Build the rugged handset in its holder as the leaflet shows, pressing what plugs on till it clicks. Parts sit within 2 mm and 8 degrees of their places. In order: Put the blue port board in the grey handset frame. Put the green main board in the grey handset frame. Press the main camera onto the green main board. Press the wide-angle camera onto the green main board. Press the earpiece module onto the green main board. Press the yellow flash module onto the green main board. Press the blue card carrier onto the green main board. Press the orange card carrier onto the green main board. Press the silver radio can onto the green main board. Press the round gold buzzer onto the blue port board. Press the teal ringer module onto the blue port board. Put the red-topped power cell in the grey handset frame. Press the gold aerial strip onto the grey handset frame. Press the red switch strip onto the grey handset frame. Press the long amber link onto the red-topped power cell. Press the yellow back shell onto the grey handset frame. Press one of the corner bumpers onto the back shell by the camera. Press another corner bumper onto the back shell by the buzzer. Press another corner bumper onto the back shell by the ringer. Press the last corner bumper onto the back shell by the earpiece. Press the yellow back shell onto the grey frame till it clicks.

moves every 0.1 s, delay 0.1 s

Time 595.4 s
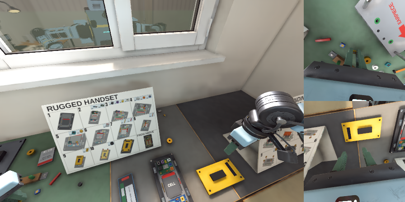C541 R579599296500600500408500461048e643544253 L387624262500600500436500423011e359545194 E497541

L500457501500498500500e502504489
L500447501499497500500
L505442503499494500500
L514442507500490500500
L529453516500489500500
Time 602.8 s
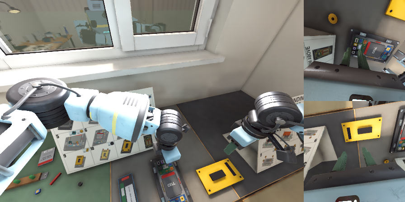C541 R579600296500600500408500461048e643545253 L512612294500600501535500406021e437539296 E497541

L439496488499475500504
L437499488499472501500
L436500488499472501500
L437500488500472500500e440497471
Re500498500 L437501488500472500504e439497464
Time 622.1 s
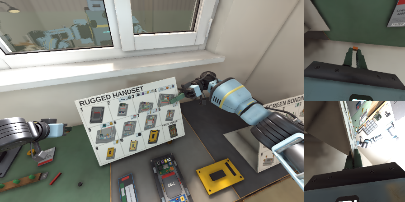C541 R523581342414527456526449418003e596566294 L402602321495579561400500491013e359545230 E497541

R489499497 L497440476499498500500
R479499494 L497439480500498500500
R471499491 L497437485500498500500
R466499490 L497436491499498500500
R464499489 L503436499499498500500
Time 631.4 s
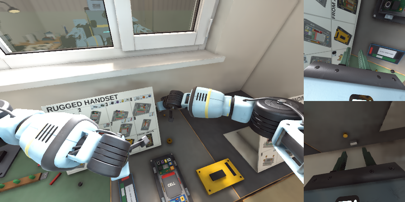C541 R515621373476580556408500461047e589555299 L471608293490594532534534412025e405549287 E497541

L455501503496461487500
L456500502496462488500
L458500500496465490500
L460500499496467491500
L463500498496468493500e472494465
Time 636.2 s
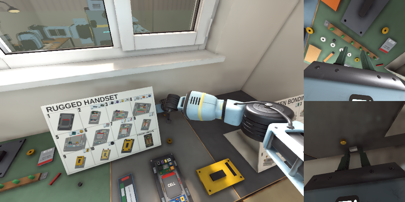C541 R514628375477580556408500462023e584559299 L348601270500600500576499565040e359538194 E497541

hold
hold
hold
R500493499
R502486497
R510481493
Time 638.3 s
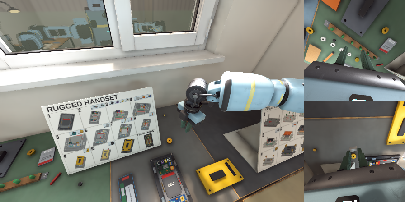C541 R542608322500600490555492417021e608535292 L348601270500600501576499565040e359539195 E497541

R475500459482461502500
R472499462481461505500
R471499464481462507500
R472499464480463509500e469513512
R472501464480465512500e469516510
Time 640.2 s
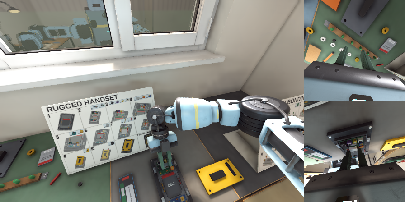C541 R518620287518580442595500530021e580556301 L348601270500600500576499565040e359538195 E497541

R501505500
R500502500500499500500
R500501500
R500502500500500500510
R500501501500500500506
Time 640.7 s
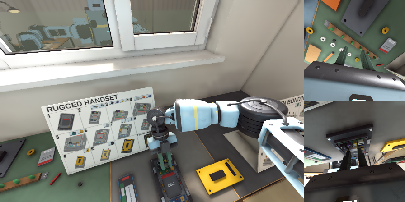C541 R518621287519579442595500531021e580557301 L348601270500600500576499565040e359538195 E497541

hold
R500500500
R500499500
R500495500
R500490500
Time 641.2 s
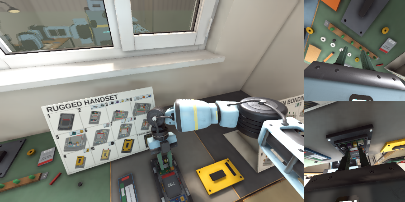C541 R518621287519579442595500531027e580557301 L348601270500600500576499565040e359539195 E497541

hold
R500497499
R500500499
R500500500
hold
hold
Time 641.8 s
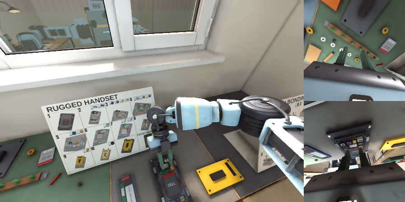C541 R518619287519579442595500531027e580556301 L348601270500600500576499565040e359539195 E497541

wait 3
R500502501507500502473e506492500
R499503501516500505500
R499504502524500507500
R500505503529501508500
R500504504529501509500
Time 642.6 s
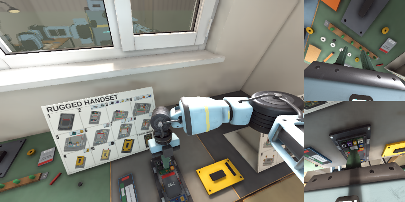C541 R518621288512593466595499531000e585551301 L348601270500600500576499565040e359539195 E497541

R499502503524500508500
R499502502518500506500
R499501501512500504500 L500500500
R500501501507500502500
R500502500
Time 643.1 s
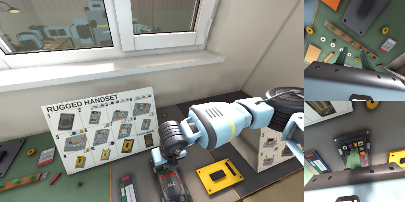C541 R517622289500600500595500531000e591547299 L348601270500600500576499565040e359539195 E497541

R500503500
R500503500
R500503500
R500504500
R500505500
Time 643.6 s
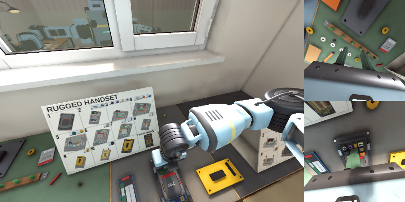C541 R517623289500600501595500530000e591548299 L348601270500600500576499565040e359539195 E497541

R500507500
R500511500
R500515500
hold
R500516500
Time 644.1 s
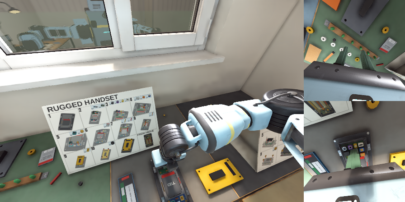C541 R517624289500600502595500530000e591549300 L348601271500600501576499565040e359539195 E497541

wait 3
R500509500e498503500
R500503500e499497501
R500496500
R500488500500500500510
R501478502500500500507
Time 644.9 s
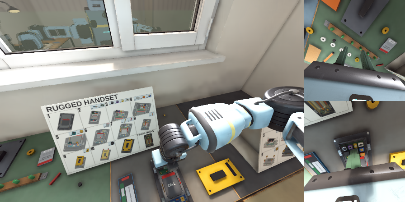C541 R517623288500600501595500530000e591547299 L348601270500600500576499565040e359538194 E497541

R502472505500502500504
R505473514501515501500
R509478524503529502506
R512486531503536503500
R514493535503540503508e516496493
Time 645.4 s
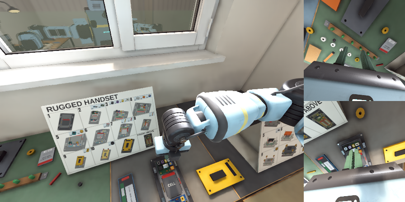C541 R519610295499600503600501509004e596540298 L348601270500600501576499565040e359538194 E497541

R514497537503541504500e516498493
R514499537504541504503
R514501536503541505500
R514500536503540506503
R515500536503540507500
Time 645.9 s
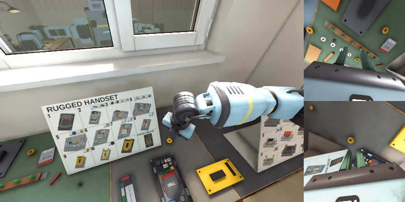C541 R527608314497599511578509438015e603540294 L348601270500600500576499565040e359539195 E497541

R514500536503540507503
R514500536502540508500e506502497
R514500535502540508504
R514500535502540509500
R513501536502539509500
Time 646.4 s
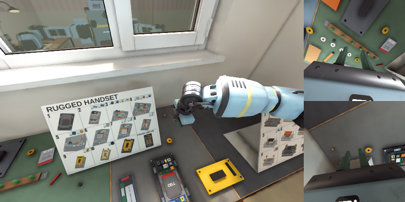C541 R534608334494598518513519403025e607542292 L348601270500600500576499565040e359538194 E497541

R512503536502539510500
R508506535502540511506
R499513531501540512500
R489517526501539512503e483512508
R479516521501538512500
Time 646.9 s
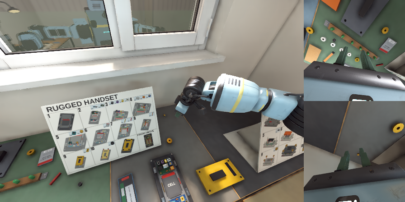C541 R538611352492596526440516422031e605548293 L348601270500600500576499565040e359538195 E497541

R473512519501536512503
R471509517501529510500
R473509515501520507500
R480510512501510504500
R488513507
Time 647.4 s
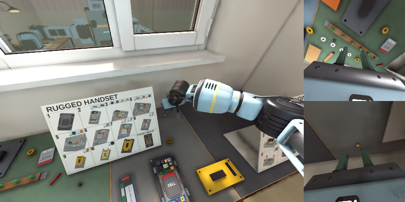C541 R525617363490594532405501468037e591554298 L348601270500600500576499565040e359538194 E497541

R495509503
R498503501500500500500
R500500500
hold
hold
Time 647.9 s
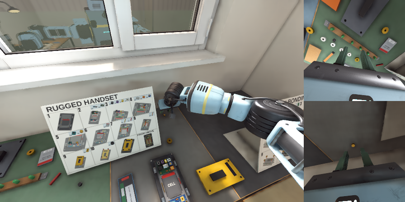C541 R522621364490594533404500471037e587556299 L348601270500600500576499565040e359538194 E497541

hold
hold
hold
R501500500
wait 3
R510498494500500500496
R520496488500500500493
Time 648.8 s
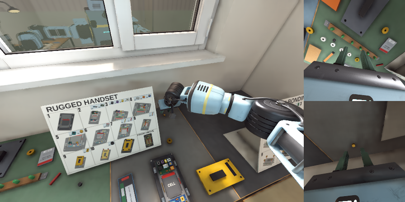C541 R522621364490594533404500471037e587556299 L348601270500600500576499565040e359538194 E497541

R527496488
R524499492500500500496
R502505504
R479511514500500500497
R473514515
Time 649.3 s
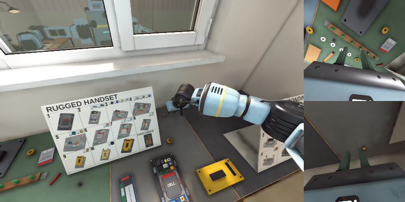C541 R531621361490594533404500471026e596556296 L348601270500600501576499565040e359538195 E497541

R480513511
R489513507500500500500
R495513503
hold
R500502500500500500477
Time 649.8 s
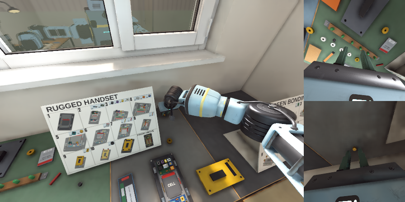C541 R522628366490594532404500471023e585560299 L348601270500600500576499565040e359538194 E497541

hold
hold
hold
hold
hold
R500493500
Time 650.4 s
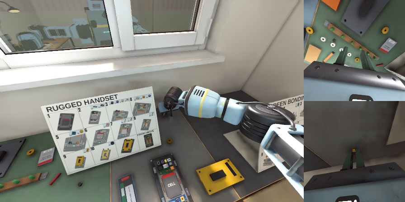C541 R522628366490594532404500471010e585561299 L348601270500600500576499565040e359538194 E497541

R502486498
R511485492500499500500e517488497
R522487486500497499500
R531483482502484495500
R535479479503470490500
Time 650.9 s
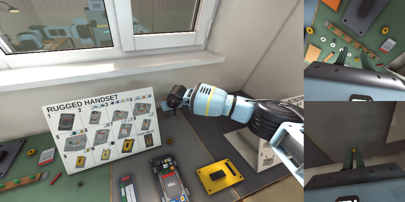C541 R527623363490594533405501469010e592557298 L348601270501600500576499565040e359539195 E497541

R529471476504463487500
R518468472504461486500
R503475464503461486500
R490484455503460485500e512482494
R483492451504460485500e505485498
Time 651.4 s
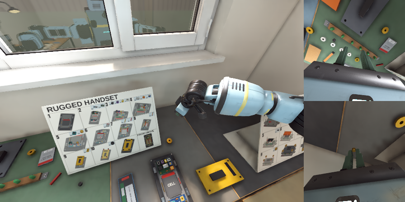C541 R538609349490594533445522420010e610547291 L348601270501600500576499565040e359539195 E497541

R481495451504460486500e501488500
R481497451503460486500e497490502
R481497451503461486500e494489504
R481497452504462487500e489489506
R481497453504463487500
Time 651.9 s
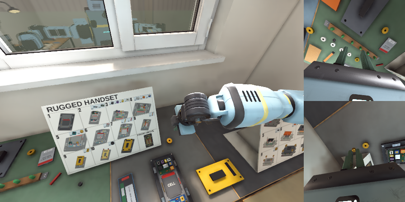C541 R529606322490594533521534408010e610540291 L348601270500600501576499565040e359539195 E497541

R483497457503469489500
R485498463502478492500
R489499470500488496500
R492499479
R496499489
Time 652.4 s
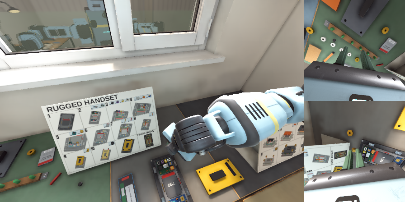C541 R521604300490594533567531432010e602536295 L348601270500600500576499565040e359539195 E497541

R498500496
hold
hold
B499499500
B491498499
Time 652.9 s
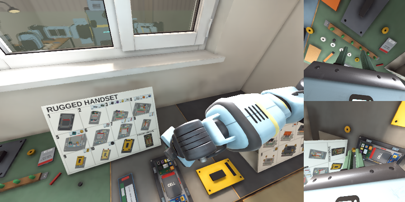C541 R520604297490594532567531432010e600537296 L348601270500600500576499565040e359539195 E497541

R501500500 B477494499
R501499497501500500500 B462491498
L501497495500500501500 B452488498
B448487498
B452487498
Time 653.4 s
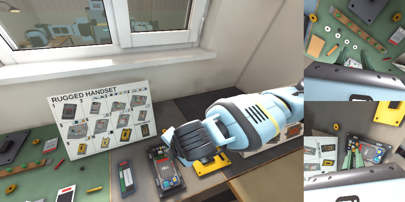C541 R520604297490594533567531432010e599537299 L348601270500600500576500565040e358539198 E497541

B461490498
B475494499
R499501503 B490498500
hold
hold
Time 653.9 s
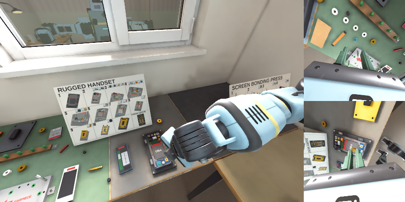C541 R520604298490594533567531432010e600537297 L348601271500600500576500565040e359539196 E497541

hold
hold
hold
hold
hold
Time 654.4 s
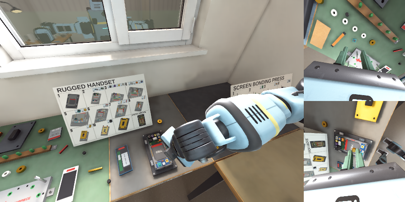C541 R520604298490594533567531432010e600537296 L348601270500600500576500565040e359539195 E497541

hold
R500501500 L500502500
R500505499496503503500 L500513500
R499510498492506506500 L500526500
R498514497485510510500 L500535500
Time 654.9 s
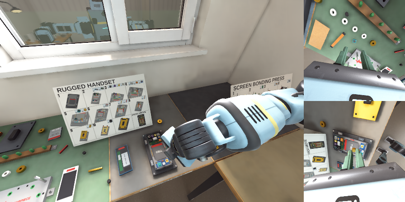C541 R520606297488595529564530429010e601538296 L348605271500600500576500565040e359539195 E497541

R497515496479514513500 L500538499
R498515496476516514500 L500532499
R498515495476516512500 L501522499
R498515496480513509500 L501511499
R498516497486509506500 L500504500
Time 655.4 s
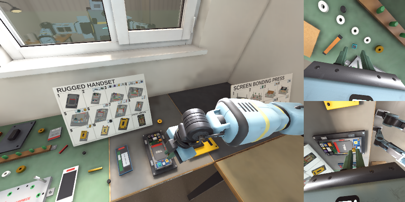C541 R519614295471596497537508408010e610548290 L348621270500600500576500565040e358539199 E497541

R499517498493505502500e501509498
R500516499e499506500
R500509500500500500500e499503500
hold
hold
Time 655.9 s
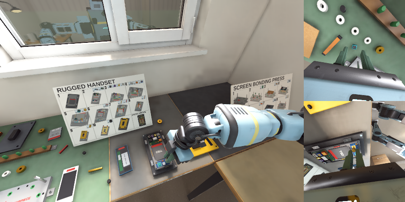C541 R518621294467594490531500405010e611554289 L348621270500600500576500565040e358539199 E497541

hold
hold
hold
hold
hold
hold
R499500501 L499500500
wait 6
R499503499
R499505499
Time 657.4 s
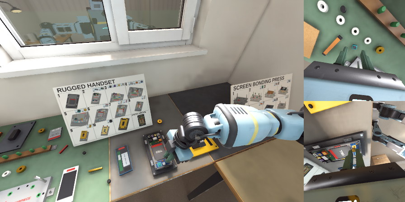C541 R518621295467594490531501405010e611553289 L348621270500600500576500565040e358539199 E497541

R499506499
R500505500
R500504500
R500504500
R500505500
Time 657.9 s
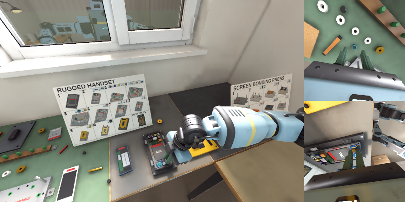C541 R518624294467594490531500405010e611555289 L348621270500600500576500565040e358539199 E497541

R499507500
R499511499 L500500500
R498515499
R499515499
hold
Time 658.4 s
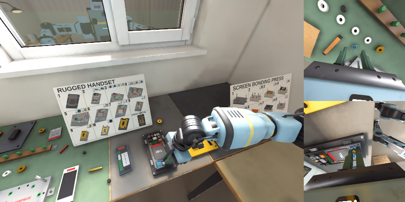C541 R517625295467594490531501405011e610556290 L347621271500600500576500565040e358540200 E497541

hold
hold
hold
R500509500
R501504500
R501501500
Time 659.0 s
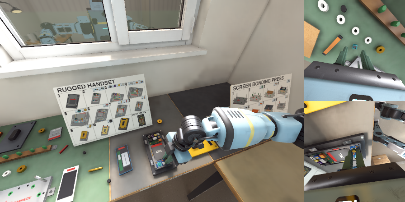C541 R518625295467594490531501405011e611556289 L348621270500600500576500565040e358540200 E497541

R501498500
hold
hold
hold
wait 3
R501501500500500500510
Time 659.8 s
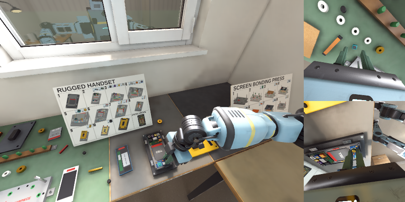C541 R518624294467594490531501405011e611556289 L348621270500600500576500565040e358539199 E497541

R501502500500500500506
hold
R500500500
R500498500
R500492500
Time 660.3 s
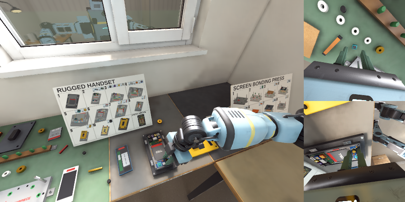C541 R518624294467594490531501405017e611556289 L348621270500600500576500565040e358539199 E497541

R501486500500500500505
R504480501500500499500
R511475503500500499505e508482497
R524472508501500496500
R538471512502500493505
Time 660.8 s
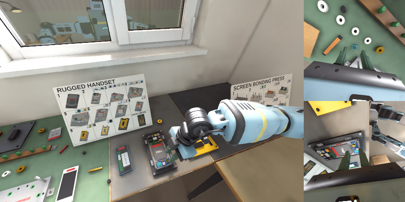C541 R522614295469594490531500405027e613551288 L348621270500600500576500565040e358539199 E497541

R549477515503500491500
R556484517503500490506
R559489517503500489500e526486475
R559491518503500489505e524488475
R558492518503500490500e520492476
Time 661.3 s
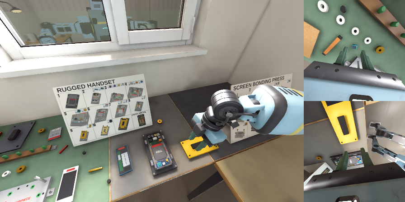C541 R550604304485599496531501405043e627541277 L348621270500600500576500565040e358539199 E497541

R556493517502500490505e517495478
R548493515502500492500e515496480
R539494512502500494500e511497484
R529496508
R520497507
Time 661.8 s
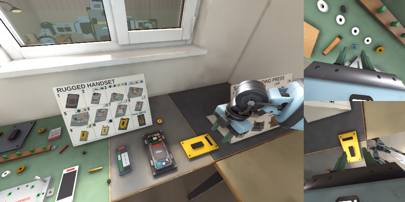C541 R575600312499600500531500405048e636538266 L348621270500600500576500565040e358539199 E497541

R510499504500500499500
R503500501
hold
hold
L500508500500500500487
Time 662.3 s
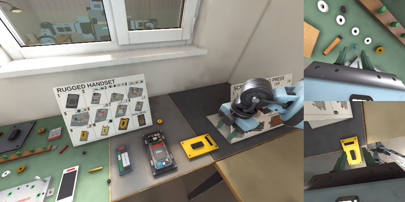C541 R579600313500600500531500405048e638538263 L348621270500600500576500565040e358539199 E497541

L500516501
L499518501
L500515501
L500509500
L500503500501500499473
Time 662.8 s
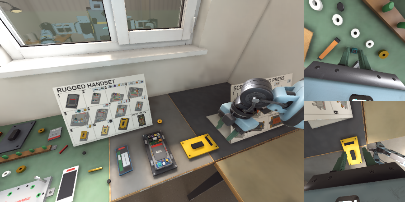C541 R579600313500600500531500405048e638538263 L347628271500600500576500565027e358540202 E497541

hold
L500500500500500500500
L500500500
hold
hold
L500493500
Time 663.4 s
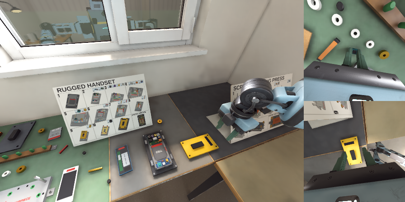C541 R579600313500600500531500405048e638538263 L347629271500600500576500565015e358540202 E497541

L499484500
L500475500e501500491
L504469502500501500500
L518466507500504500500
L533466512500507500500
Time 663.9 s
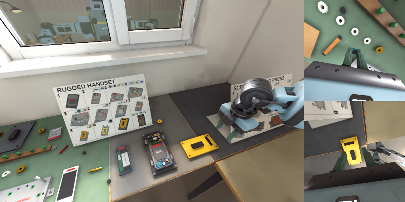C541 R579600313500600500531500405048e638538263 L348619271500600501577499564015e358540198 E497541

L547477518500514500500
L556490522499520500500
L560498523499523500500
L562500523500523499500
L562500523500523499500
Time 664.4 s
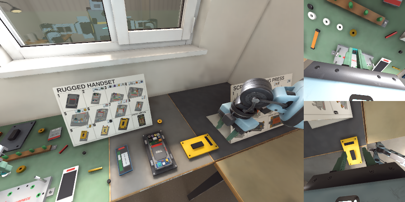C541 R579600313500600500531500405048e638538263 L373609280499600500592501540015e357541206 E497541

L562500523500523499500
L562500523500523499500
L562500523500523500500e510509554
L562500522501523500500e515507556
L562499519501523500500e520507556
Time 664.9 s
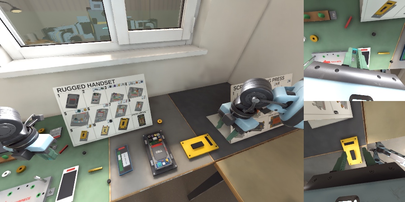C541 R579600314500600500531500405048e638538263 L407609293500600500600500497015e360547233 E497541

R500500500 L564501513500523499500e525508555
L565500508500523499500
L566499502500523499500
L566500496500523500500
L566500493500523500500
